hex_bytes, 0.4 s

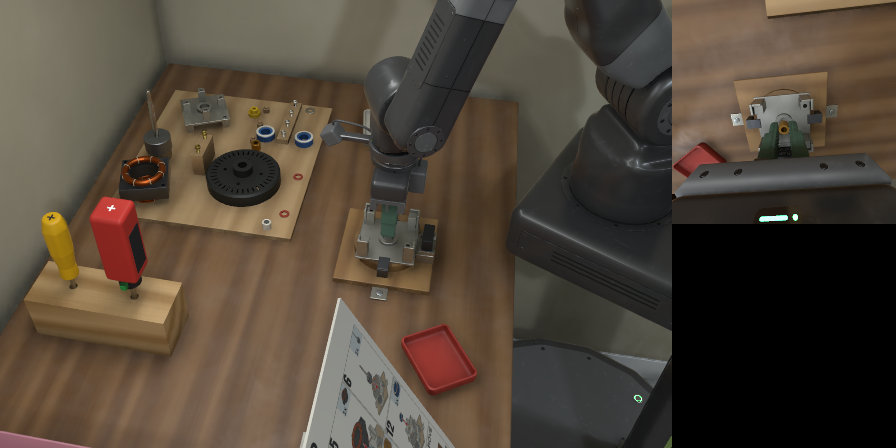R 83 772 788, 0 100 0, 19 0 98, 14. Camera 1633, 1 70 71, 100 -1 0

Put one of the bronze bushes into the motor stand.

80380687F800800800E6B
